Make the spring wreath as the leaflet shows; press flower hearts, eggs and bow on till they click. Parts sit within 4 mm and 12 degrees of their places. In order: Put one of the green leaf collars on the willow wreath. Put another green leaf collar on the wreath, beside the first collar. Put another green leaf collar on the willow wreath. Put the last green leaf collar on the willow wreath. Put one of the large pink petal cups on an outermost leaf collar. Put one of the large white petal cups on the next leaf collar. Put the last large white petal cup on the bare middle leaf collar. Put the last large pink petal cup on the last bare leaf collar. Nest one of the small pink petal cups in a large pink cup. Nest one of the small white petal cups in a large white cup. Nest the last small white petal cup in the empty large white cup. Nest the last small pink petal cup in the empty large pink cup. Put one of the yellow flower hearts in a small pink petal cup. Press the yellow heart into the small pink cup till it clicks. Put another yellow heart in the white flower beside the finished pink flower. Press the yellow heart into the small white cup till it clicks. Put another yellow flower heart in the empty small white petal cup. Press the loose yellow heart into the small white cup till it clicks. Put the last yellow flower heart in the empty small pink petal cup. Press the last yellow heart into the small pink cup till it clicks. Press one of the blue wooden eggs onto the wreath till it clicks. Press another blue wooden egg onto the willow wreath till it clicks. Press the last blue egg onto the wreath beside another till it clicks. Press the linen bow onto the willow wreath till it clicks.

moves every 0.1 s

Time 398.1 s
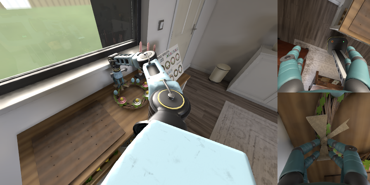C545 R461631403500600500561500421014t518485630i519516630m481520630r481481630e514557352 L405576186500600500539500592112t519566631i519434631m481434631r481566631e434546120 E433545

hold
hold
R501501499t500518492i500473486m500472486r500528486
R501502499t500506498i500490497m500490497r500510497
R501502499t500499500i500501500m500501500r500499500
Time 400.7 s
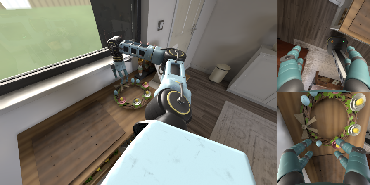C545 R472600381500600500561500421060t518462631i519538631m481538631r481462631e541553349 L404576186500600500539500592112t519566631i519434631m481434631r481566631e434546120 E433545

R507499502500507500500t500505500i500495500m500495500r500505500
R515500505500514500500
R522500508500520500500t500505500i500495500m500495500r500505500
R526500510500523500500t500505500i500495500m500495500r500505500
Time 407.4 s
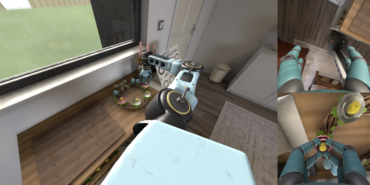C545 R516626401500600500422500437011t520485630i519512629m481506630r481488629e560562339 L404576186500600500539500592112t519566631i519434631m481434631r481566631e434546120 E433545

R502499499t499499500i500501500m500502499r500497501
Rt499489500i500513501m500517501r500486502
Rt499484501i500518502m500525502r500481503
Rt500485501i500517502m500524502r500483502
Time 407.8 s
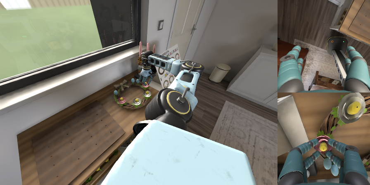C545 R516626401500600500422500437028t519476631i519521630m481518631r481479630e560562339 L404576186500600500539500592112t519566631i519434631m481434631r481566631e434546120 E433545

Rt500492500m500514500
Rt500498500i500505500
hold
hold
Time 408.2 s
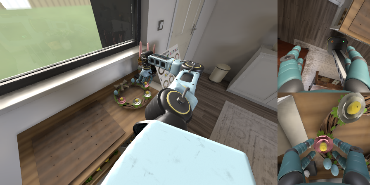C545 R516626401500600500422500437046t519469631i519531631m481531631r481469631e560562339 L404576186500600500539500592112t519566631i519434631m481434631r481566631e434546120 E433545

R500499500
R497499502500495500500
R493499505500490500500
R491499507500486500500
R490499508500486500500
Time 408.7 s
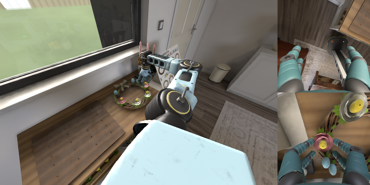C545 R515626403500600500427500431046t519469631i519531631m481531631r481469631e558562341 L404576186500600500539500592112t519566631i519434631m481434631r481566631e434546120 E433545

R493500506500490500500
R496501503501494500500
hold
hold
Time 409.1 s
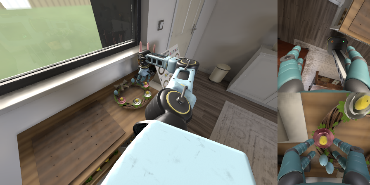C545 R513626404500600500434500425046t519469631i519531631m481531631r481469631e556561342 L404576186500600500539500592112t519566631i519434631m481434631r481566631e434546120 E433545

R501500499
hold
hold
hold
Rt500505500i500495500m500495500r500505500
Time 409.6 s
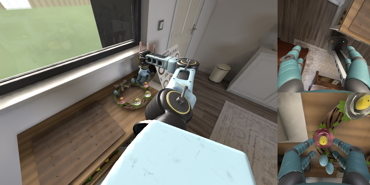C545 R513626404500600500434500425046t519469631i519531631m481531631r481469631e556561342 L404576186500600500539500592112t519566631i519434631m481434631r481566631e434546120 E433545

hold
Rt500505500i500495500m500495500r500505500
Rt500505500i500495500m500495500r500505500
Rt500505500i500495500m500495500r500505500
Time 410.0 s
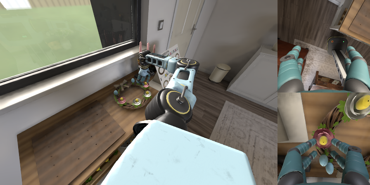C545 R513626404500600500434500425035t519475631i519526631m481526631r481475631e556561342 L404576186500600500539500592112t519566631i519434631m481434631r481566631e434546120 E433545

Rt500501500i500499500m500495500r500505500
Rt500499500m500495500r500505500
Rm500495500r500505500
Rm500495500r500505500
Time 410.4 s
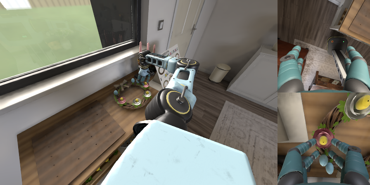C545 R513626404500600500434500425036t519474631i519526631m481520631r481481631e556561342 L404576186500600500539500592112t519566631i519434631m481434631r481566631e434546120 E433545

Rm500495500r500505500
Rm500495500r500505500
Rm500495500r500505500
Rm500495500r500505500
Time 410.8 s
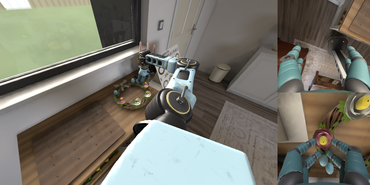C545 R513626404500600500434500425036t519474631i519526631m481514631r481486631e556561342 L404576186500600500539500592112t519566631i519434631m481434631r481566631e434546120 E433545

Rm500495500r500505500
Rm500495500r500505500
Rm500495500r500505500
Rm500495500r500505500
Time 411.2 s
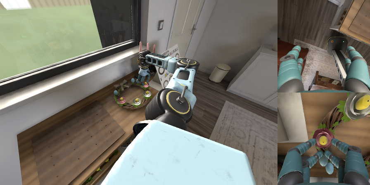C545 R513626404500600500434500425036t519474631i519526631m481509631r481492631e556561342 L404576186500600500539500592112t519566631i519434631m481434631r481566631e434546120 E433545

Rm500495500r500505500
Rt500503499i500496499m500498499r500503499
Rt500505498i500493498m500496497r500505497
Rt500504499r500504497
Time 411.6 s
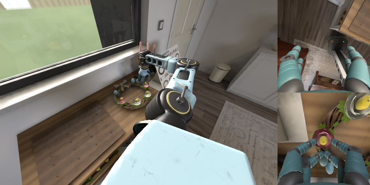C545 R513626404500600500434500425033t519476630i519525631m481507631r481494631e556561342 L404576186500600500539500592112t519566631i519434631m481434631r481566631e434546120 E433545

Rt500504500m500496498r500504498
Ri500494499
Rt500502500
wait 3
R501499499t500503499m500495498r500505498e500503500
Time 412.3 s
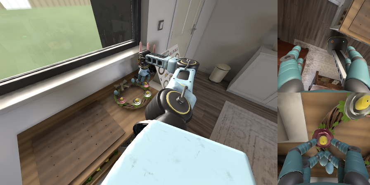C545 R513626404500600500434500425032t519477631i519525631m481507630r481494631e556561342 L404576186500600500539500592112t519566631i519434631m481434631r481566631e434546120 E433545

R501499499500499501500i500493499e500504500
R500498499500495501500i500492498m500494498e500503500
R500499498500490500500t500503500r500506498
R499499497500484500500
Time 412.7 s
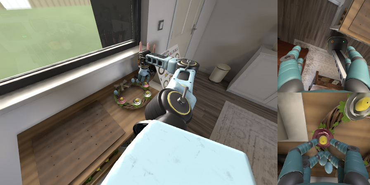C545 R513626404500600500437500422026t519479630i519522630m481507630r481494631e556561342 L404576186500600500539500592112t519566631i519434631m481434631r481566631e434546120 E433545

R499500496500479500500t500502500i500495499m500494498
R499500496500476500500t500502499i500495499m500493497r500507497
R499500496500475500500i500497500
R499500496500478500500t500502500
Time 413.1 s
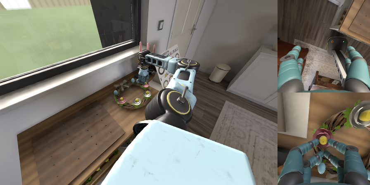C545 R512626403500600500457500410020t519481630i519517629m481507631r481494631e557561342 L404576186500600500539500592112t519566631i519434631m481434631r481566631e434546120 E433545

R499500496500481500500t500501500
R500501497500487501500
hold
hold
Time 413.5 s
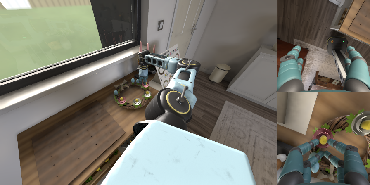C545 R512626402500600500473500404020t519481630i519517630m481507631r481494631e557561342 L404576186500600500539500592112t519566631i519434631m481434631r481566631e434546121 E433545

hold
hold
R501501498500495500500e500504500
R500500498500490500500
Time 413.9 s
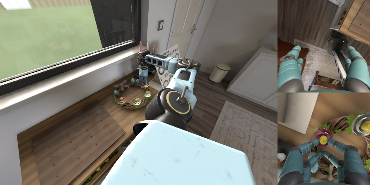C545 R512626402500600500476500403020t519481630i519517630m481507631r481494631e557561342 L404576186500600500539500592112t519566631i519434631m481434631r481566631e434546121 E433545

R500500498500490500500
hold
hold
R501500499
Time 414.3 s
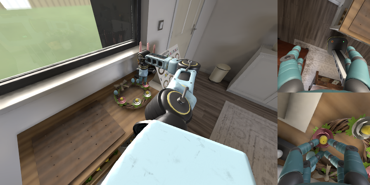C545 R511625402500600500484500401020t519481630i519517630m481507631r481494631e557562342 L404576186500600500539500592112t519566631i519434631m481434631r481566631e434546121 E433545

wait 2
R501499499t500499500i500500499m500496498r500504498
R501498499t500492501i500508501m500510501r500489501
R501497499t500484501i500517501m500526501r500473501
R501496499t500482501i500520501m500530500r500469500
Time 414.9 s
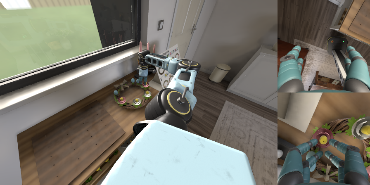C545 R512625402500600500484500401033t519474631i519523630m481514631r481486632e558562341 L404576186500600500539500592112t519566631i519434631m481434631r481566631e434546120 E433545

R501496499i500515501
R500494499m500513499
R500487499
R500477499
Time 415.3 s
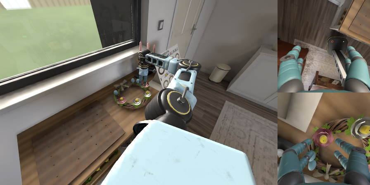C545 R512623402500600500484500401059t519462631i519537631m481537631r481463631e558562341 L404576186500600500539500592112t519566631i519434631m481434631r481566631e434546120 E433545

R501461499
R501448497
R501442490e502502498
R502444480e506505495
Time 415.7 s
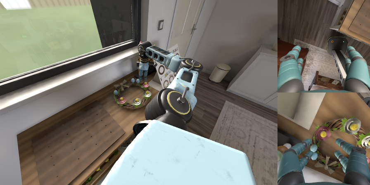C545 R512610401500600500484500401060t519462631i519538631m481538631r481462631e559561341 L404576186500600500539500592112t519566631i519434631m481434631r481566631e434546120 E433545

R503460464e517505487
R505478450e526501480
R505491445e531496475
R505497447e529492475
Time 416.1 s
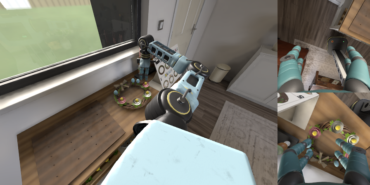C545 R513600389500600501484501401060t519462631i519538631m481538631r481462631e565562335 L404576186500600500539500592112t519566631i519434631m481434631r481566631e434546120 E433545

R504498458e521490481
R503499469e515491486
R502500482e510493491
Re504496496
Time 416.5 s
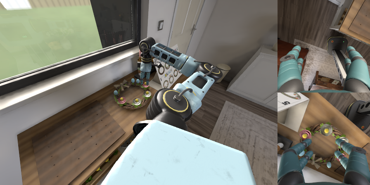C545 R513600378500600501484501401060t519462631i519538631m481538631r481462631e571560330 L404576186500600500539500592112t519566631i519434631m481434631r481566631e433546121 E433545

hold
hold
hold
hold
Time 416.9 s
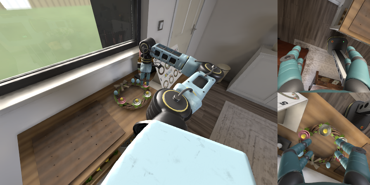C545 R513600377500600500484500401060t519462631i519538631m481538631r481462631e572559330 L404576186500600500539500592112t519566631i519434631m481434631r481566631e434546120 E433545

R501499507500502500500
R503500517500505500500
R505505533500509500500
R506512544500513500500
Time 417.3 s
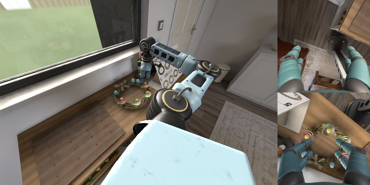C545 R514601383500600499478499403060t519462631i519538631m481538631r481462631e570559332 L404576186500600500539500592112t519566631i519434631m481434631r481566631e434546121 E433545

R507525547501516500500e482499517
R506536544501517500500
R506540535502516500500
R505538527502514500500
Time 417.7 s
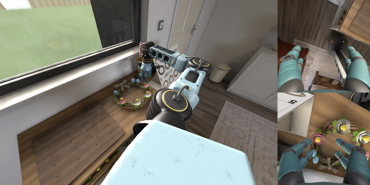C545 R516612396500600499461499408060t519462631i519538631m481538631r481462631e564558337 L404576186500600500539500592112t519566631i519434631m481434631r481566631e434546120 E433545

R504529519502510500500
R503521513502506500500
R503512507
R502506503501502500500
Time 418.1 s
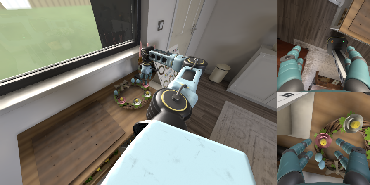C545 R517619401500600500455500411060t519462631i519538631m481538631r481462631e561558339 L404576186500600500539500592112t519566631i519434631m481434631r481566631e434546120 E433545

hold
hold
hold
R500507499
R500515498
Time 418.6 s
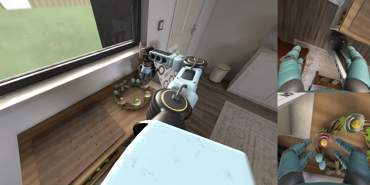C545 R517619401500600500454500411060t519462631i519538631m481538631r481462631e561558339 L404576186500600500539500592112t519566631i519434631m481434631r481566631e434546120 E433545

R501522498
R501525498
R501522499
R501517499
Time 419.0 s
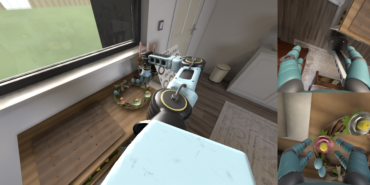C545 R517627401500600500454500411060t519462631i519538631m481538631r481462631e560557340 L404576186500600500539500592112t519566631i519434631m481434631r481566631e434546120 E433545

hold
hold
hold
hold
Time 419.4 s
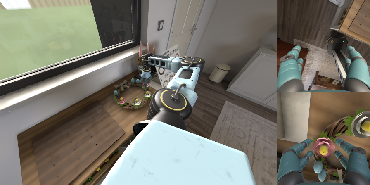C545 R517629401500600500454500411060t519462631i519538631m481538631r481462631e560557340 L404576186500600500539500592112t519566631i519434631m481434631r481566631e434546120 E433545

Rt500505500i500495500m500495500r500505500
hold
Rt500505500i500495500m500495500r500505500
Rt500505500i500495500m500495500r500505500
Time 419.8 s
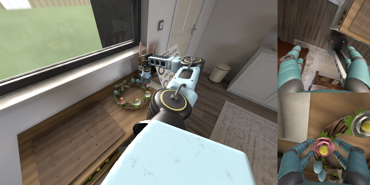C545 R517629401500600500454500411050t519467631i519533631m481534631r481467631e560557340 L404576186500600500539500592112t519566631i519434631m481434631r481566631e434546120 E433545

Rt500505500i500495500m500495500r500505500
Rt500505500i500495500m500495500r500505500
Rt500505500i500495500m500495500r500505500
Rt500505500i500494500m500495500r500505500
Rt500501500i500498500m500499500r500501500
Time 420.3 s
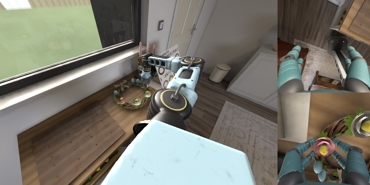C545 R517629401500600500454500411040t519473631i519529632m481529631r481471631e560557340 L404576186500600500539500592112t519566631i519434631m481434631r481566631e434546120 E433545

Rt500503499i500493498m500494499r500506499
R501500499t500507498i500488497m500489497r500511497
Rt500509497i500485496m500486496r500514496
Rt500508498m500487497
R500497499
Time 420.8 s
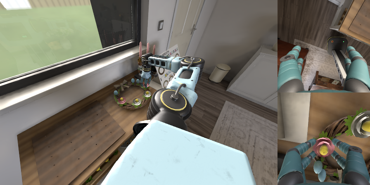C545 R517629401500600500454500411037t519474630i519527631m481527631r481473631e560557340 L404576186500600500539500592112t519566631i519434631m481434631r481566631e434546120 E433545

R500496499e500504500
R500496499500503500500
R501496499500508500500
R501497499500515500500
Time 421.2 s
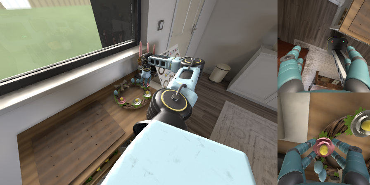C545 R517629401500600500452500412037t519474630i519527631m481527631r481473631e560558340 L404576186500600500539500592112t519566631i519434631m481434631r481566631e434546120 E433545

R501497499500520500500
R500498499500523500500
R500498499500524500500
R500498498501521500500
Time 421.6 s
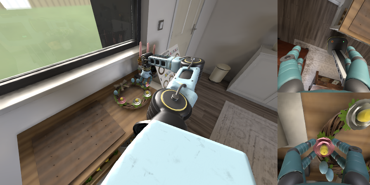C545 R517628401500600500433500426037t519474630i519527631m481527631r481473631e560558340 L404576186500600500539500592112t519566631i519434631m481434631r481566631e434546120 E433545

R501498498501517500500
R501498498500511500500
R501498499500506500500
hold
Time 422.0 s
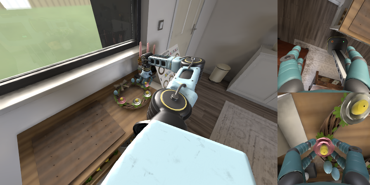C545 R517629401500600500423500437037t519474630i519527631m481527631r481473631e560557340 L404576186500600500539500592112t519566631i519434631m481434631r481566631e434546120 E433545

R500498499
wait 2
R500499499
R500500499500499500500
R501500499500494500500
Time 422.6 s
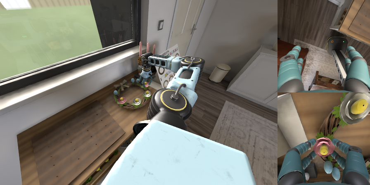C545 R517629401500600500422500437037t519474630i519527631m481527631r481473631e560557340 L404576186500600500539500592112t519566631i519434631m481434631r481566631e434546120 E433545

R501500498500488500500
R501499498500484500500
R500499498500483500500e501504498
R500499499500487500500
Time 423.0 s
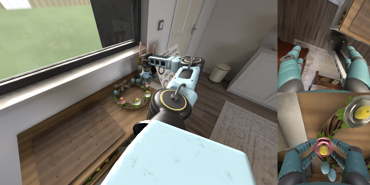C545 R517629401500600500432500427037t519474630i519527631m481527631r481473631e560557340 L404576186500600500539500592112t519566631i519434631m481434631r481566631e434546120 E433545

hold
R501499499
hold
hold
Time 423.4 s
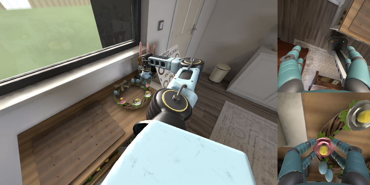C545 R517629401500600500437500423037t519474630i519527631m481527631r481473631e560559340 L404576186500600500539500592112t519566631i519434631m481434631r481566631e434546120 E433545

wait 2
R500500499
R500500499500498500500
R500500499500496500500
R501499499500495500500
hold
